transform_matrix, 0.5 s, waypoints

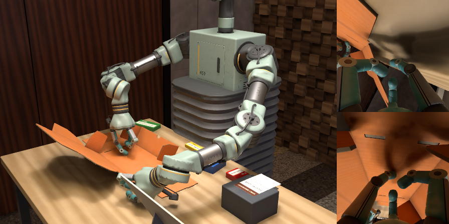R 502 -20 17, 6 25 -97, -91 40 4, 10, tips 0 1 146, 17 9 108, -16 10 109. L 640 233 18, 17 -77 -61, 29 63 -72, 10, tips 0 0 146, 16 -9 108, -17 -10 109. Base. Camera 1166 1147 657, -56 -76 -34, -80 60 -1
right matrix: -0.399 -0.914 0.065 0.502 -0.880 0.402 0.253 -0.020 -0.258 0.044 -0.965 0.017; gripper: 0.010; thumb: 0.000 0.001 0.146; index: 0.017 0.009 0.108; middle: -0.016 0.010 0.109
left matrix: -0.942 0.292 0.167 0.640 0.059 0.632 -0.773 0.233 -0.332 -0.718 -0.613 0.018; gripper: 0.010; thumb: 0.000 0.000 0.146; index: 0.016 -0.009 0.108; middle: -0.017 -0.010 0.109
base: 0.000 0.000 0.000

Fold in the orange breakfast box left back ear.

right matrix: -0.401 -0.914 0.064 0.501 -0.880 0.403 0.251 -0.021 -0.255 0.044 -0.966 0.005; gripper: 0.022; thumb: 0.000 -0.019 0.155; middle: -0.016 0.009 0.109
left matrix: -0.934 0.308 0.182 0.640 0.061 0.638 -0.768 0.221 -0.352 -0.706 -0.615 0.015; thumb: 0.000 0.001 0.147
